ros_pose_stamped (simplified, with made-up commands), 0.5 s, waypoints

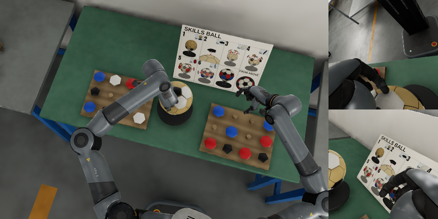R 614 -199 1052, -15 39 -91, 93 37 0, 40, tips 17 7 124, 27 85 125, 6 44 75, -13 40 67. L 593 118 1028, 34 -5 -94, 78 57 25, 21, tips 16 -21 123, 26 -71 124, 6 -45 64, -14 -42 56. Base. Camera 103 66 2334, 32 4 -95, 13 -99 0
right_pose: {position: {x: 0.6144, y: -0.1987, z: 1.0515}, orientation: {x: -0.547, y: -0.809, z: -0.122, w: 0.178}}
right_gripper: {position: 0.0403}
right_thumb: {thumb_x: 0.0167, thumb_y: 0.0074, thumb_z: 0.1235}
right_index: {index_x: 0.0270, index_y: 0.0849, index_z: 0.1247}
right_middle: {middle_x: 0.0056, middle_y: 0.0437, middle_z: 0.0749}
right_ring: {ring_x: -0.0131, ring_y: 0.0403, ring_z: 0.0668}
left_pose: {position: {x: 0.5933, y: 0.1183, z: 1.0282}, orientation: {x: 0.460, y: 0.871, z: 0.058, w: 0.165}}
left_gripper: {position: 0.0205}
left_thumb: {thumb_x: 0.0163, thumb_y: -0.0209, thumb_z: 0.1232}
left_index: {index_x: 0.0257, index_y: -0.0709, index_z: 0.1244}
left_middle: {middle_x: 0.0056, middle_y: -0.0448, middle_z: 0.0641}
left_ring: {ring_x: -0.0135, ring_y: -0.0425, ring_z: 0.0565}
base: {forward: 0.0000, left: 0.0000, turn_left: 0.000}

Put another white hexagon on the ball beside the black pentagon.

right_pose: {position: {x: 0.6145, y: -0.1990, z: 1.0513}, orientation: {x: -0.547, y: -0.809, z: -0.122, w: 0.178}}
right_gripper: {position: 0.0404}
right_thumb: {thumb_x: 0.0169, thumb_y: 0.0071, thumb_z: 0.1235}
right_index: {index_x: 0.0272, index_y: 0.0850, index_z: 0.1247}
right_middle: {middle_x: 0.0056, middle_y: 0.0438, middle_z: 0.0747}
right_ring: {ring_x: -0.0133, ring_y: 0.0403, ring_z: 0.0669}
left_pose: {position: {x: 0.5957, y: 0.1157, z: 1.0237}, orientation: {x: 0.460, y: 0.871, z: 0.058, w: 0.164}}
left_gripper: {position: 0.0050}
left_thumb: {thumb_x: 0.0173, thumb_y: -0.0339, thumb_z: 0.1204}
left_index: {index_x: 0.0247, index_y: -0.0587, index_z: 0.1217}
left_middle: {middle_x: 0.0056, middle_y: -0.0448, middle_z: 0.0631}
left_ring: {ring_x: -0.0135, ring_y: -0.0425, ring_z: 0.0564}
